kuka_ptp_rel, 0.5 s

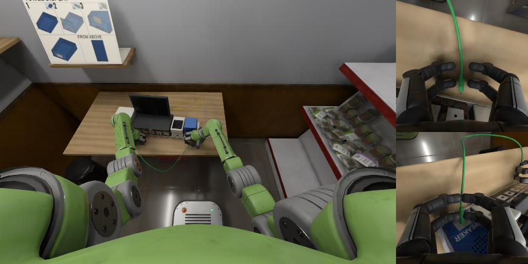R joints -16 -7 56 33 58 -83 -50, 516 63 34, 8 58 -81, 12 80 58, 0, tips 19 -7 131, 18 6 131, -18 9 130, -18 -11 130. L joints 26 17 26 44 33 -105 -72, 525 411 -3, -1 0 -100, -18 98 0, 20, tips 18 18 130, 18 -18 130, -18 -18 130, -18 18 130. Torso joints 826. Base. Camera 104 1 809, 53 0 -85, 0 -100 0

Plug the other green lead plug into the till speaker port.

R: PTP_REL {A1 0.00, A2 0.09, A3 -0.06, A4 -0.06, A5 0.00, A6 0.01, A7 0.00}
R: GRIP(23.9)
R: SET_thumb({thumb_x -0.2, thumb_y -30.2, thumb_z 13.7})
R: SET_index({index_x 0.0, index_y 41.0, index_z 21.3})
R: SET_middle({middle_x 0.0, middle_y 35.7, middle_z 19.0})
R: SET_ring({ring_x 0.0, ring_y -33.8, ring_z 19.1})
L: PTP_REL {A1 0.00, A2 0.10, A3 -0.07, A4 -0.08, A5 -0.02, A6 0.05, A7 -0.02}
L: GRIP(5.4)
L: SET_thumb({thumb_x 0.0, thumb_y -5.4, thumb_z -0.1})
L: SET_index({index_x 0.0, index_y 7.8, index_z 0.0})
L: SET_middle({middle_x 0.0, middle_y 8.8, middle_z 0.2})
L: SET_ring({ring_x 0.0, ring_y -8.2, ring_z -0.3})
